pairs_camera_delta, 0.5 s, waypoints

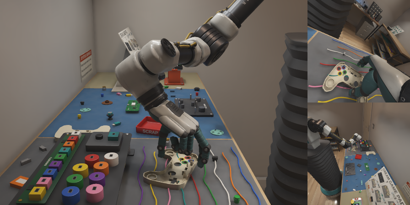R 64 125 680, 1 95 32, 93 11 -36, 80, tips 15 -1 124, 24 91 125, 6 95 125, -10 40 66, -21 39 60. Base. Camera 372, 0 -95 -31

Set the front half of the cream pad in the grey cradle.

position x=-1 y=+3 z=+0 rotation rx=-0.1 ry=+0.0 rz=+0.2 grip=-14 thumb thumb_x=+0 thumb_y=+12 thumb_z=+0 index index_x=+0 index_y=-5 index_z=+0 middle middle_x=+0 middle_y=-8 middle_z=+0 ring ring_x=+0 ring_y=+0 ring_z=-1 little little_x=+0 little_y=+0 little_z=-1 | base forward=+0 left=+0 turn_left=+0.0
